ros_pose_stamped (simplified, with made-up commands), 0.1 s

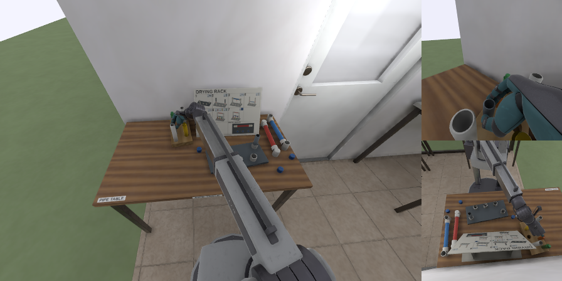R 717 495 96, -28 46 -84, 85 53 0, 29, tips 15 25 122, 24 68 123, 6 70 123, -9 31 78, -19 32 71. Base. Camera 37 182 747, 67 8 -74, 12 -99 0
pose: {position: {x: 0.7169, y: 0.4950, z: 0.0956}, orientation: {x: -0.466, y: -0.839, z: -0.137, w: 0.245}}
gripper: {position: 0.0292}
thumb: {thumb_x: 0.0149, thumb_y: 0.0251, thumb_z: 0.1218}
index: {index_x: 0.0235, index_y: 0.0684, index_z: 0.1230}
middle: {middle_x: 0.0063, middle_y: 0.0702, middle_z: 0.1226}
ring: {ring_x: -0.0086, ring_y: 0.0312, ring_z: 0.0782}
little: {little_x: -0.0187, little_y: 0.0323, little_z: 0.0705}
base: {forward: 0.0000, left: 0.0000, turn_left: 0.000}

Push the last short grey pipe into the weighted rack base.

pose: {position: {x: 0.7168, y: 0.4947, z: 0.0935}, orientation: {x: -0.466, y: -0.839, z: -0.137, w: 0.244}}
gripper: {position: 0.0219}
thumb: {thumb_x: 0.0149, thumb_y: 0.0291, thumb_z: 0.1218}
index: {index_x: 0.0236, index_y: 0.0634, index_z: 0.1230}
middle: {middle_x: 0.0063, middle_y: 0.0662, middle_z: 0.1226}
ring: {ring_x: -0.0085, ring_y: 0.0311, ring_z: 0.0774}
little: {little_x: -0.0186, little_y: 0.0323, little_z: 0.0711}
base: {forward: -0.0001, left: 0.0001, turn_left: 0.000}
